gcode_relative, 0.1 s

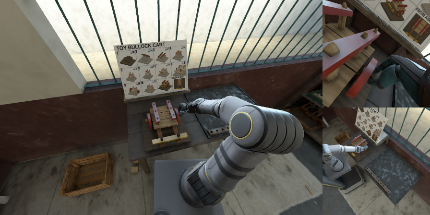R 455 18 867, -4 18 -98, 99 17 -1, 6, tips 13 26 104, 13 51 105, 6 38 53. Base. Camera 17 156 1448, 65 -2 -76, -3 -100 0

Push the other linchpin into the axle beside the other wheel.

G91 G1 X0.1 Y-0.2 Z8.8 A0.0 B0.0 C0.0 S12.3
M100 (thumb) 0.0 -5.0 0.1
M100 (index) 0.0 6.0 0.1
M100 (middle) 0.0 0.0 1.0
